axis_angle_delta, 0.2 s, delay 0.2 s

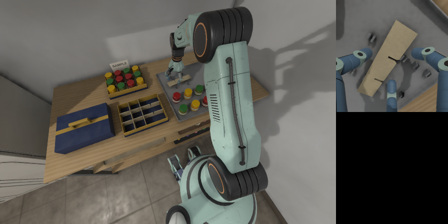R 550 -86 863, -1 0 -100, 100 8 -1, 72, tips 0 -44 147, 38 22 147, -38 21 147. Base. Camera 37 185 1433, 44 -19 -88, -39 -92 0

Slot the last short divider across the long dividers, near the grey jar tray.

position: 0.0 0.0 -1.5; rotation: 0.06 -0.99 0.10 0.1; gripper: 7.2; thumb: 0.0 0.0 0.0; index: 0.1 0.0 -0.1; middle: 0.0 0.0 0.0
